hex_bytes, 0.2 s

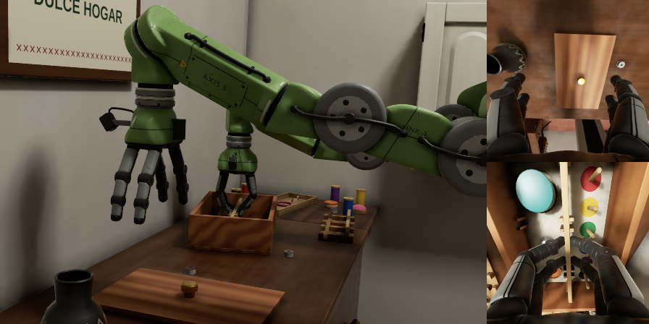R -4 295 1297, 0 100 0, -99 0 12, 3, tips 18 -10 147, 18 9 147, -18 10 146, -18 -9 147. L -131 189 844, 0 100 0, 31 0 95, 126, tips 18 74 147, 18 -74 147, -18 -74 147, -18 74 147. Base. Camera 359, 1 14 99, 100 -5 0

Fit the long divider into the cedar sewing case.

7F680083C800800800FFF800800800800800800800800800800800800800800800800800800000800800800800800800800800800800800800800800800
